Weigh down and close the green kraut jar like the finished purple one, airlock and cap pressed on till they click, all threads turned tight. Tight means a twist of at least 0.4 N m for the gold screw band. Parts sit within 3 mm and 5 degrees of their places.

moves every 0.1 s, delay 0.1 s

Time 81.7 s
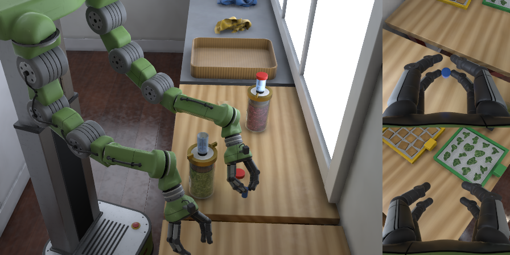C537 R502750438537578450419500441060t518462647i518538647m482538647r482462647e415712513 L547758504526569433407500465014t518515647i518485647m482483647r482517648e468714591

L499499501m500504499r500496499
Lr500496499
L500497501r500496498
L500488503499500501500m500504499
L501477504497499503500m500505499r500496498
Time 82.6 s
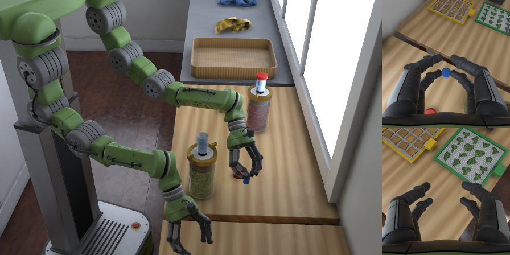C537 R502750438537578450419500441060t518462647i518538647m482538647r482462647e415712513 L548738506523566428408490462014t518515647i518485647m482484647r482516647e470710593

L494448509496497504500m500506498
L487450510497498502500
L478453510499499501500r500494498
L471455510501499499500
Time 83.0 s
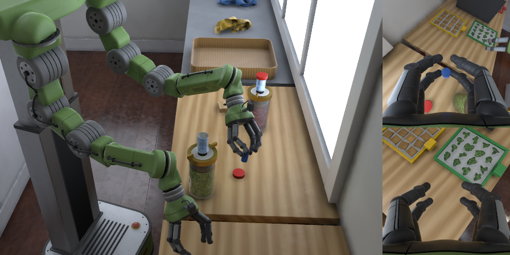C537 R502750438537578450419500441060t518462647i518538647m482538647r482462647e415712513 L543716510523563426410485459014t518515647i518485647m482484647r482516647e468707595

L465460511503499497500m500506498
L461464511504499496500
L457468510504500495500r500493498
L456472510505500495500m500507498
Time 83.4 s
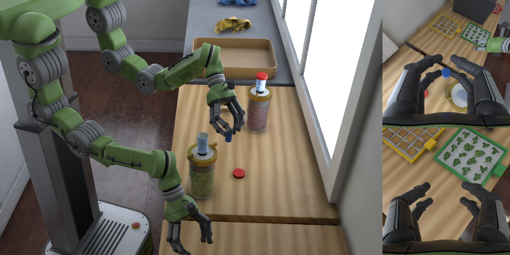C537 R502750438537578450419500441060t518462647i518538647m482538647r482462647e416712513 L527701514529565430410493457014t518515647i518485647m482484647r482516647e460707596

L458483509506500497500
L462494508506501498500r500493498
L474506506
L487513503502501500500r500492498
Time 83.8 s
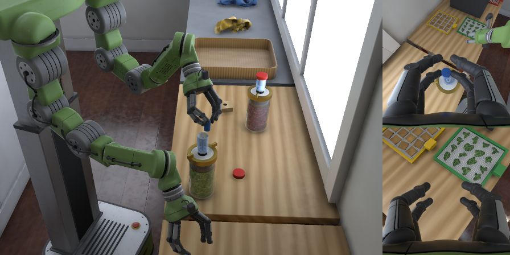C537 R502750438537578450419500441060t518462647i518538647m482538647r482462647e416712513 L511697518531568434410500457014t518515647i518485647m482484647r482516647e451708597

L495510501
hold
hold
Lm500508497
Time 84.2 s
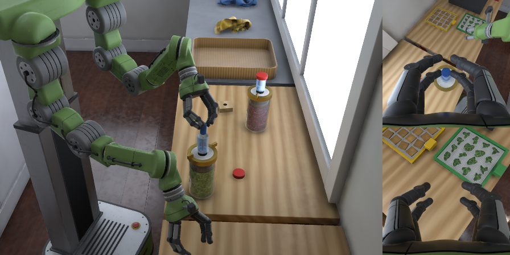C537 R502750438537578450419500441060t518462647i518538647m482538647r482462647e416712513 L510700518531569435410500457014t518515647i518485647m482484647r482516647e450709598

Lr500492497
L499500501
L499502500m500508497
L499508500
L499514501r500491497
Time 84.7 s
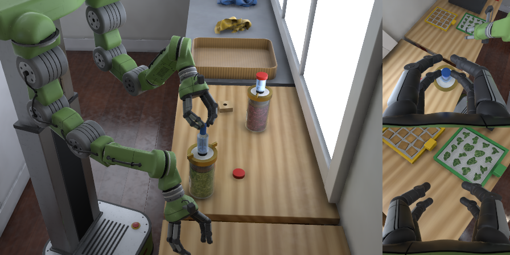C537 R502750438537578450419500441060t518462647i518538647m482538647r482462647e416712513 L510702517531569435410500457014t518515647i518485647m482484647r482516647e449710598

L499515502
L499513502500500500500t500503500i500497500m500506497r500494497
L499509501t500508500i500492500m500500498r500500497
Li500493500m500499498r500501498
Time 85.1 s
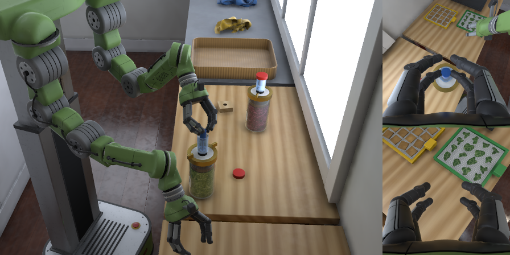C537 R502750438537578450419500441060t518462647i518538647m482538647r482462647e416712513 L510708517531569435410500457017t518516647i518484647m482484646r482516647e448713599

Lm500498499r500502498
Lm500497499r500502499
L499499502m500497500r500503500
Lm500496501r500504502
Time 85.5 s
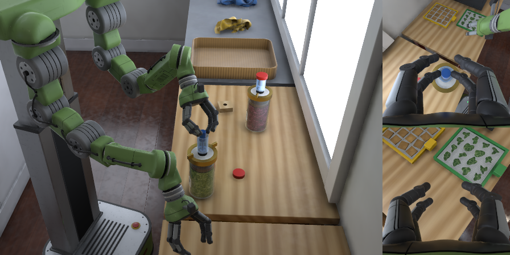C537 R502750438537578450419500441060t518462647i518538647m482538647r482462647e416712513 L510708517531569435410500457029t518523647i518478647m482481645r482518644e448713599

Lm500497502r500504502
hold
Lm500499501
hold
L499498501
L500489502
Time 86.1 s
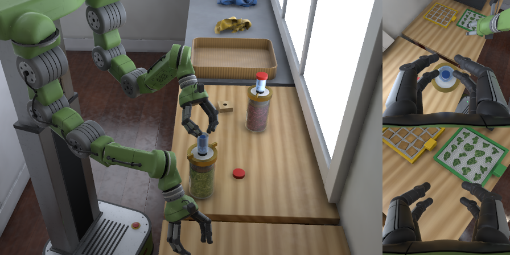C537 R502750438537578450419500441060t518462647i518538647m482538647r482462647e416712513 L510708517531569435410500457029t518523647i518478647m482478647r482522646e448713599

L504481503
L515481509501499502500
L527486516501498504500t500502500i500497500m500497500r500503500
L538495522501497504500t500508500i500492500m500492500r500508500
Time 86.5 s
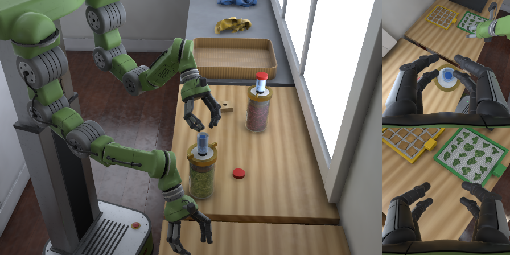C537 R502750438537578450419500441060t518462647i518538647m482538647r482462647e416712513 L515701520530571436410498457029t518523647i518478647m482478647r482522646e453707598

L543505526501497504500t500513500i500486500m500486500r500513500
L541516525501496503500t500513500i500487500m500487500r500513500
L537527523500495501500
L530536519501495500500
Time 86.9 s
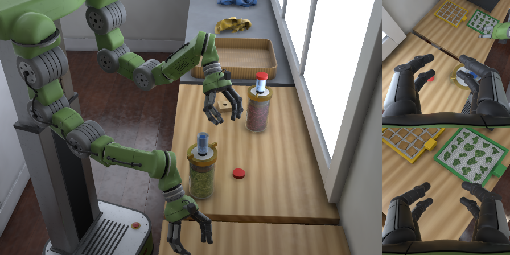C537 R502750438537578450420500441060t518462647i518538647m482538647r482462647e416712513 L533706530529573438413494452056t518536647i518465647m482465647r482535646e461706601

L524542516501495500500t500501500
Re501499499 L517547512501495499500e497522506
L512551508502494499500
L507553505503494499500
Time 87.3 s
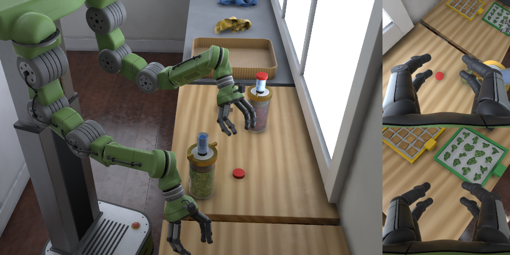C537 R502750438537578450419500441060t518462647i518538647m482538647r482462647e415712513 L544728536533575443417495445060t518538647i518462647m482462647r482538646e461714604

L504553503503494498500
L501554503502494498500
L500553502502494498500
L500547501502495498500
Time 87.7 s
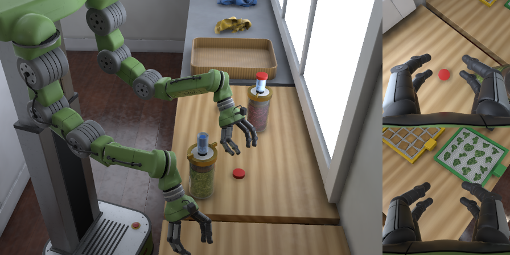C537 R502750438537578450419500441060t518462647i518538647m482538647r482462647e416712513 L546748537538576448421497438060t518538647i518462647m482462647r482538646e456721606

L499541501502496498500
L499531501
L498523501501499499500
L498511500
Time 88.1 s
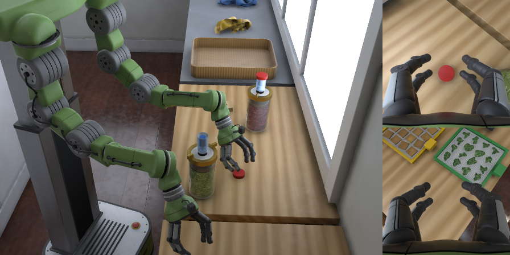C537 R502750438537578450419500441060t518462647i518538647m482538647r482462647e416712513 L547764538542577451424500435060t518538647i518462647m482462647r482538646e453725606

hold
hold
hold
hold
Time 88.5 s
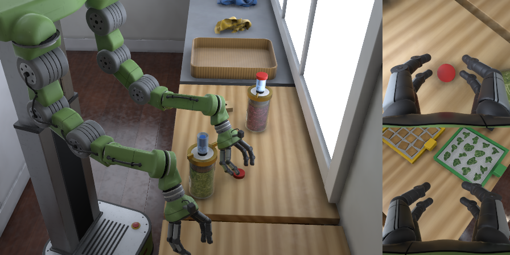C537 R502750438537578450419500441060t518462647i518538647m482538647r482462647e416712513 L546766537542577452424501435060t518538647i518462647m482462647r482538646e453725606

hold
hold
L499499500
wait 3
L500505500
L500510500499500500500t500497500i500503500m500503500r500497500
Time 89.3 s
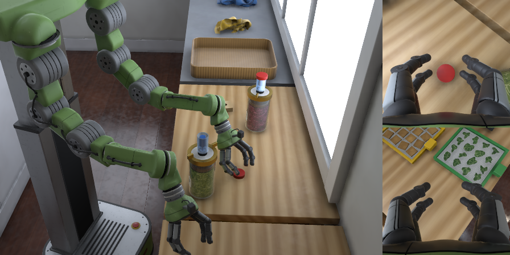C537 R502750438537578450419500441060t518462647i518538647m482538647r482462647e416712513 L546767537542577452424501435060t518538647i518462647m482462647r482538646e453725606

L500512500t500491500i500508500m500508500r500492500
L500510501t500488500i500512500m500512500r500488500
L499505501t500491498i500512498m500512498r500488498
Lt500498500i500501500m500501500r500499500
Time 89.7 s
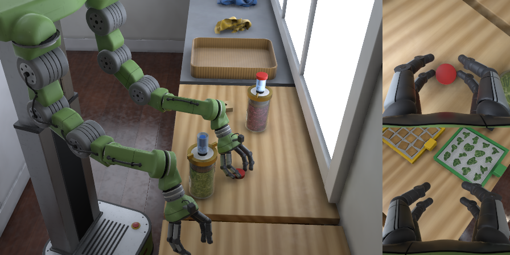C537 R502750438537578450419500441060t518462647i518538647m482538647r482462647e416712513 L547771537542576451424500435038t518527647i518473646m482470647r482529646e453726606

Lt500499500i500501500m500502500r500498500
Lt500487497i500517495m500520495r500481495
Lt500475491i500534486m500536486r500465486
Lt500474488i500536482m500541481r500460481
